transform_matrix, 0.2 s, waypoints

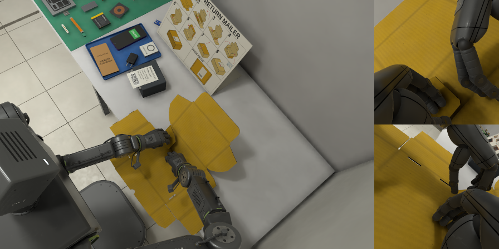R 428 -45 764, -4 1 -100, 17 98 0, 51, tips 13 8 104, 18 71 105, 4 72 104, -10 73 102, -23 75 92. L 457 50 783, 41 -9 -91, -88 21 -42, 12, tips 13 -27 104, 18 -52 105, 3 -51 106, -10 -52 102, -23 -54 92. Base. Camera 213 -225 1934, 30 23 -93, 79 -60 11
right matrix: -0.984 0.174 -0.041 0.428 0.174 0.985 0.010 -0.045 0.042 0.003 -0.999 0.764; gripper: 0.051; thumb: 0.013 0.008 0.104; index: 0.018 0.071 0.105; middle: 0.004 0.072 0.104; ring: -0.010 0.073 0.102; little: -0.023 0.075 0.092
left matrix: -0.230 -0.881 0.414 0.457 -0.973 0.209 -0.095 0.050 -0.003 -0.424 -0.905 0.783; gripper: 0.012; thumb: 0.013 -0.027 0.104; index: 0.018 -0.052 0.105; middle: 0.003 -0.051 0.106; ring: -0.010 -0.052 0.102; little: -0.023 -0.054 0.092
base: 0.000 0.000 0.000

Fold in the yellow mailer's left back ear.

right matrix: -0.983 0.177 -0.047 0.426 0.177 0.984 0.013 -0.045 0.048 0.005 -0.999 0.758; gripper: 0.052; thumb: 0.013 0.007 0.104; index: 0.017 0.071 0.105; middle: 0.004 0.072 0.105
left matrix: -0.228 -0.882 0.412 0.458 -0.974 0.209 -0.093 0.049 -0.005 -0.423 -0.906 0.782; index: 0.018 -0.052 0.106
